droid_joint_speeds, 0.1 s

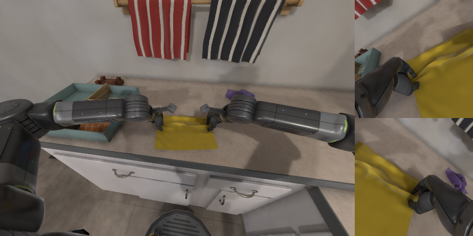R joints 93 41 -93 115 57 -68 76, 480 -81 14, -2 14 -99, 99 14 0, 6, tips 16 32 123, 16 62 124, 6 43 69, -10 40 62, -21 39 56. L joints 90 49 -90 125 52 -79 89, 452 141 14, 1 -14 -99, -99 -13 1, 6, tips 15 -32 123, 16 -62 124, 7 -43 69, -10 -40 61, -21 -39 55. Torso joints 301. Base. Head 8 42. Camera 90 12 430, 71 10 -69, 14 -99 0

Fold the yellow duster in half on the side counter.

[0.00, 0.00, 0.00, 0.00, 0.00, 0.00, 0.00, 0.77, 0.003, -0.022, -0.006, -0.001, 0.015, -0.007, -0.001, 0.000, 0.011, 0.000, 0.000, 0.000, -0.004, 0.001, 0.016, 0.00, 0.00, 0.00, 0.00, 0.00, 0.00, 0.00, 0.77, 0.009, 0.021, 0.004, -0.001, -0.021, 0.004, 0.000, 0.000, 0.000, 0.002, 0.000, 0.019, 0.000, 0.000, 0.000, 0.000, 0.000, 0.000, 0.00, 0.00, 0.00]
